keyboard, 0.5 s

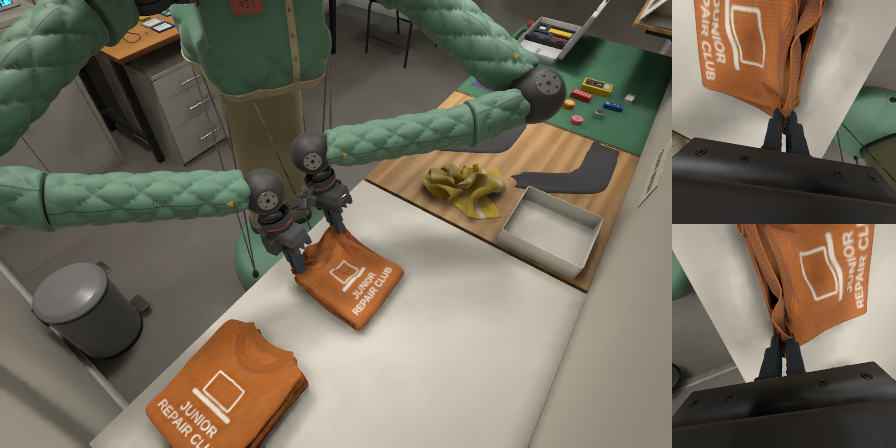R -86 721 479, 27 94 -20, 75 -33 -57, 7. L 2 721 594, 27 94 -20, -75 33 57, 7. Base. Camera 1586, 0 77 64, 100 0 0

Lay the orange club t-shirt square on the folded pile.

R> d8 r32 s6 k1 l1 x2 L> d8 r32 s6 k1 l1 x2
